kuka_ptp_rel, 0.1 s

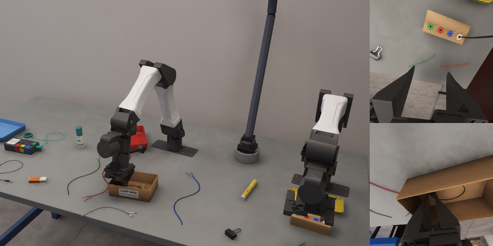R joints -4 16 109 42 90 -10, 399 -331 17, 22 -2 -98, -10 99 -4, 14. L joints 0 26 75 81 89 6, 397 292 113, -2 -2 -100, -10 100 -1, 75. Camera 1331 343 830, -81 -38 -45, -43 90 1

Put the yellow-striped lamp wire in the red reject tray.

R: GRIP(8.5)
